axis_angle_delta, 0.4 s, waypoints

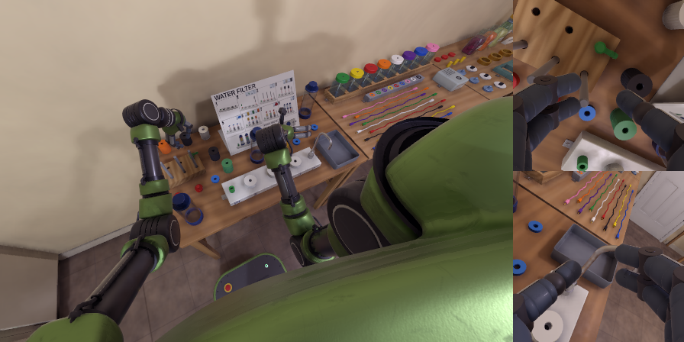R 467 -417 268, 7 -92 -39, -78 -29 55, 28, tips 0 -23 146, 12 22 147, -12 22 147. L 681 6 209, 14 -2 -99, 44 -90 8, 30, tips 0 24 145, 12 -23 147, -12 -23 147. Base. Camera 94 -31 830, 45 -23 -87, -45 -89 0

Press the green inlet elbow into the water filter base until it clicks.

right position: 0.0 0.0 0.0; gripper: 2.8; thumb: 0.0 0.0 0.0; index: 0.0 0.0 0.0; middle: 0.0 0.0 0.0
left position: 4.0 0.4 -6.3; rotation: 0.00 0.31 0.95 19.4; thumb: 0.0 0.0 0.0; index: 0.0 0.0 0.0; middle: 0.0 0.0 0.0
base: 0.0 0.0 0.0
